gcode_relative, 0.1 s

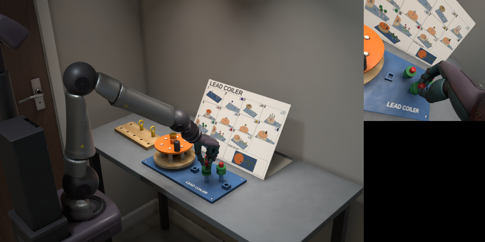R 492 -139 904, 1 0 -100, 99 -17 1, 10, tips 15 34 125, 24 59 126, 6 58 125, -10 43 56, -22 42 51. Base. Camera -456 -1109 1733, 59 68 -44, 74 -67 -5

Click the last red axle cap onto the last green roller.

G91 G1 X-0.2 Y-0.1 Z-2.4 A0.0 B0.0 C0.0 S0.0
